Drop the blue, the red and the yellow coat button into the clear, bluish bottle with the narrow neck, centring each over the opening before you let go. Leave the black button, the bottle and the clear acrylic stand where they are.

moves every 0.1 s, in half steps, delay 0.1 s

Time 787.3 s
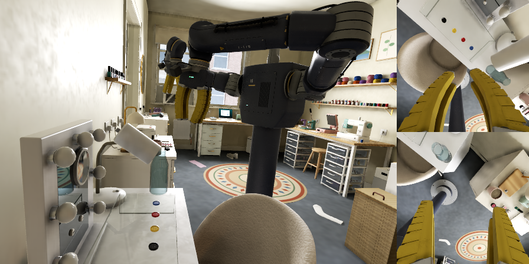C509 R468498534500600500433500574110e455454618 L491522413488599502414489549032e578460379

L440590500499484508500
L446592500499486508500
L449596499502486507500
L454598497502486507500
L460600497501486509500
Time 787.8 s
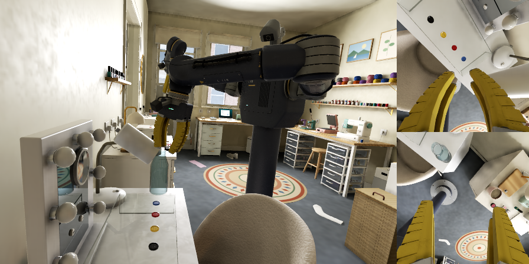C509 R468498534500600500433500574110e455454618 L477547413483599501409484537032e567477383

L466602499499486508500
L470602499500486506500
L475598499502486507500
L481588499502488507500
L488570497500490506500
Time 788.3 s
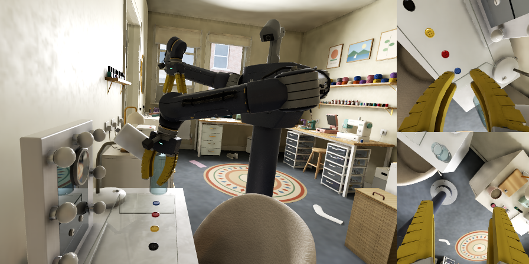C509 R469498534500600500433500574110e455454618 L469573413478598500406479526032e562495387

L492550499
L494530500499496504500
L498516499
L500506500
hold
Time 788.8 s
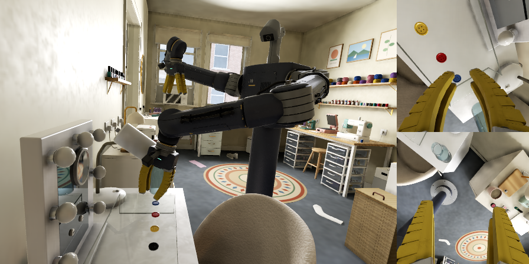C509 R469498534500600500433500574110e455454618 L468581413476597498405477523032e562500389

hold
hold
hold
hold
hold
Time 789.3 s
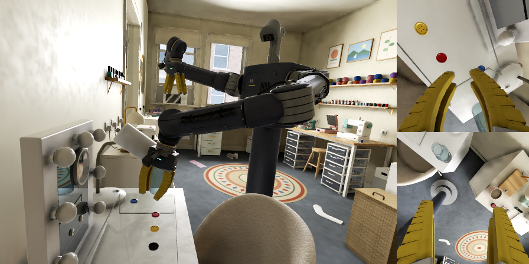C509 R468498534500600500433500574110e455454618 L468581413476597498405477523032e562500389

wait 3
L492498503504500506500
L484494509507500514500
L473492515512502524500
L464492520514502529500
L460492521515502534500
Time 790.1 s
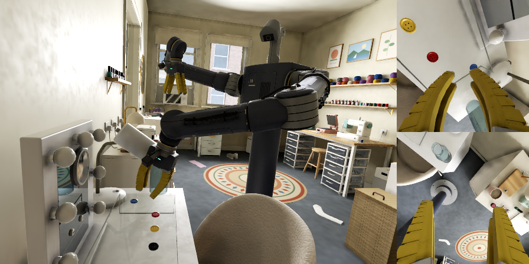C509 R468498534500600500433500574110e455454618 L462579416459591507411459520032e566505388

L459494522516502536500
L461496521515502534500
L467498519514502529500
L473498513510502523500
L484500509507500516500
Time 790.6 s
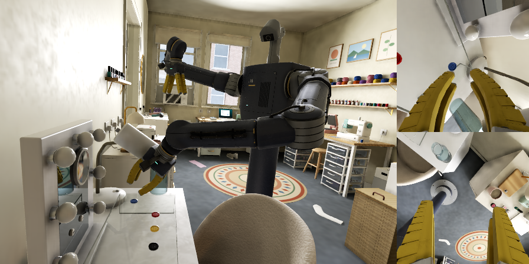C509 R468498534500600500433500574110e455454618 L454578421439578517424437516032e571516388

L490498504504500510500
L496500505
L497500501
hold
hold
hold
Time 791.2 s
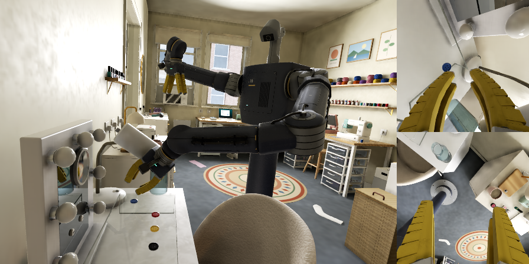C509 R468498534500600500433500574110e455454618 L452578422436574519427433515032e572519389

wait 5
L491510501
L482520502
L480528503
L485526500
L494522500
L498514499
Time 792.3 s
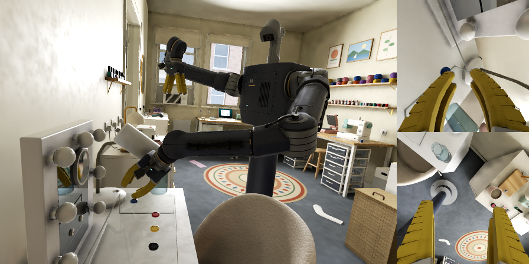C509 R468498534500600500433500574110e455454618 L448584422436575519427434515032e569522392

L499508502
L500508500
hold
hold
L507508503
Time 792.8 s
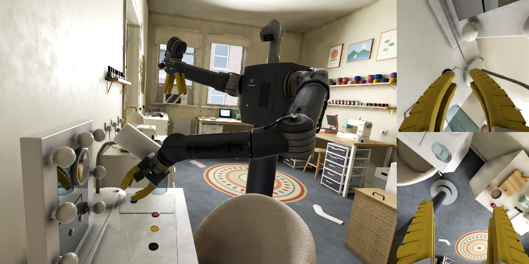C509 R469498534500600500433500574110e455454618 L448584422436575518427434515031e568522393

L517508505e519514497
L530508505
L539508505
L545508505
L549508507
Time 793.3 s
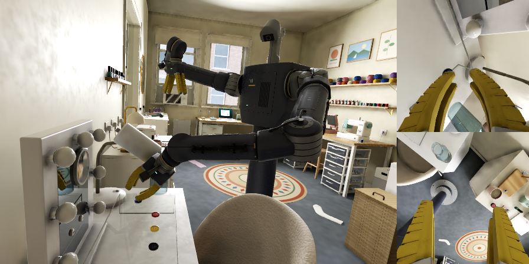C509 R468498534500600500433500574110e455454618 L454585423436574518427433515030e575524390

L551508507
L551510507
L551508507
L551508507
L546508508
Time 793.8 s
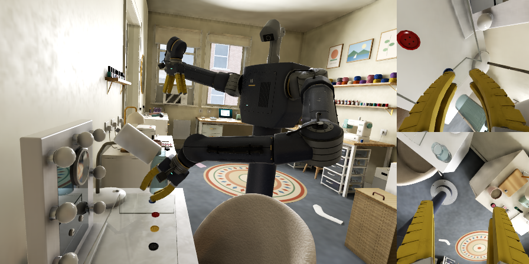C509 R469498534500600500433500574110e455454618 L468585424436574518427433515030e586524385

L541508505
L526508504
L514508503
L507508503
hold
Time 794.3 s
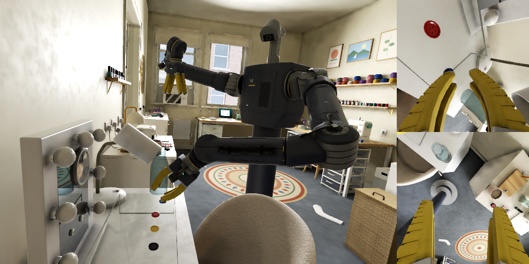C509 R468498534500600500433500574110e455454618 L474585425436574518427433515029e591525384

hold
hold
L508506501
L516506502
L525506503
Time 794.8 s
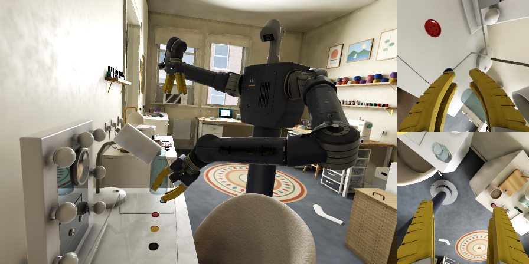C509 R468498534500600500433500574110e455454618 L474585425436574518427433515029e592525383

L529508503
L530508505
L530508505
L520508504
L513506501
